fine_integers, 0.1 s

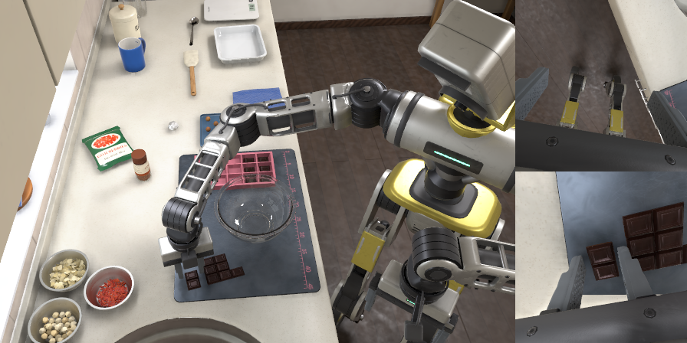R 507 -403 30, 0 0 -100, -78 62 0, 37. L 462 56 228, 0 0 -100, 0 -100 0, 110. Base. Camera 913 60 1011, -56 -38 -73, -56 83 0
50728,-40315,3048,-13633,28298,-39,3695,46249,5564,22817,31411,13,-6,11000,0,0,0

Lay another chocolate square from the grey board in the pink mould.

50700,-40298,1934,-13635,28300,-41,3694,46256,5553,22811,31413,13,-8,11000,-8,1,-3
